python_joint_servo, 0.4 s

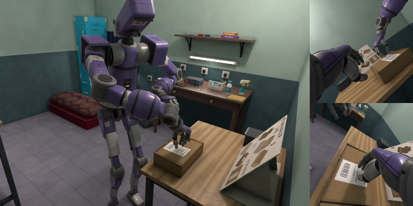R joints 92 22 -96 68 114 -51 -60, 514 6 902, -1 -1 -100, -5 100 -1, 21, tips 15 29 125, 24 65 126, 7 65 126, -10 40 66. L joints 1 58 -54 141 -71 -64 94, 316 149 951, 70 -6 -71, -71 6 -71, 40, tips 15 -19 124, 23 -74 125, 7 -74 125, -10 -40 66. Torso joints 492. Base. Camera 1042 -592 1429, -72 59 -38, 62 78 5
right.servo_j([1.614, 0.382, -1.678, 1.187, 1.982, -0.894, -1.046])
right.gripper.move(0.021)
right.move_thumb(0.015, 0.029, 0.125)
right.move_index(0.024, 0.065, 0.126)
right.move_middle(0.007, 0.065, 0.126)
right.move_ring(-0.010, 0.040, 0.066)
left.servo_j([0.014, 1.010, -0.951, 2.458, -1.236, -1.123, 1.648])
left.gripper.move(0.040)
left.move_thumb(0.015, -0.019, 0.124)
left.move_index(0.023, -0.074, 0.125)
left.move_middle(0.007, -0.074, 0.125)
left.move_ring(-0.010, -0.040, 0.066)
torso.move(0.492)
base.move(0.000, 0.000, 0.000)

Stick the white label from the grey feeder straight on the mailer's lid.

right.servo_j([1.572, 0.171, -1.577, 0.748, 2.073, -1.123, -1.410])
right.gripper.move(0.043)
right.move_thumb(0.015, 0.017, 0.125)
right.move_index(0.024, 0.076, 0.126)
right.move_middle(0.007, 0.076, 0.126)
left.servo_j([0.013, 1.004, -0.953, 2.454, -1.241, -1.125, 1.647])
